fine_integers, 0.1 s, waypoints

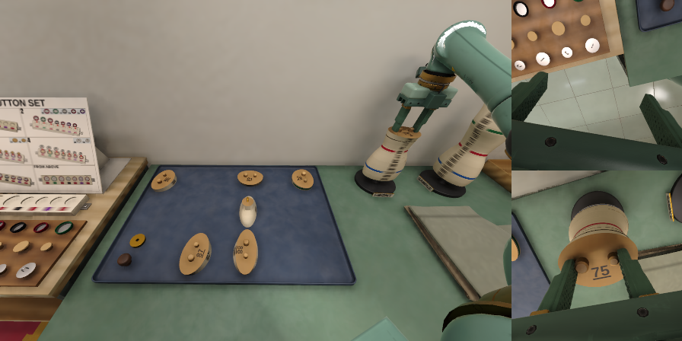R 462 -653 237, 1 1 -100, -43 -90 -1, 49. L 518 386 262, 0 0 -100, -78 -62 0, 110. Base. Camera 167 -33 522, 69 -29 -67, -39 -92 0
46187,-65263,23726,-30553,6826,-104,4882,51763,38631,26164,28268,-13667,-61,11000,0,0,0

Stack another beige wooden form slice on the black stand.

46203,-65364,23371,-30573,6688,-126,4260,51764,38598,26172,28259,-13667,-120,11000,-39,5,-7
